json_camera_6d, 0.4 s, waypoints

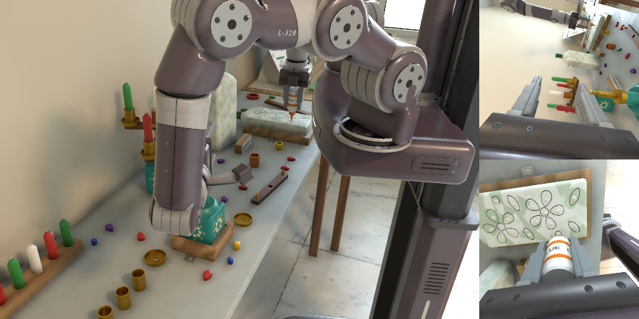R 177 -184 1428, -2 87 49, 94 18 -28, 35. L -62 -32 809, 13 -48 87, -2 87 48, 55. Base. Camera 659, 2 -87 -49
{"right": {"position": [0.177, -0.184, 1.428], "rotation": [0.328, -0.462, 0.824, 0.945, 0.179, -0.275], "gripper": 0.035}, "left": {"position": [-0.062, -0.032, 0.809], "rotation": [0.992, 0.080, -0.102, -0.021, 0.875, 0.485], "gripper": 0.055}, "base": [0.000, 0.000, 0.000]}

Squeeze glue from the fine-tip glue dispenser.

{"right": {"position": [0.209, -0.180, 1.427], "rotation": [0.328, -0.460, 0.825, 0.944, 0.179, -0.276], "gripper": 0.027}, "left": {"position": [-0.062, -0.032, 0.808], "rotation": [0.992, 0.081, -0.102, -0.021, 0.874, 0.486], "gripper": 0.055}, "base": [0.000, 0.000, 0.000]}
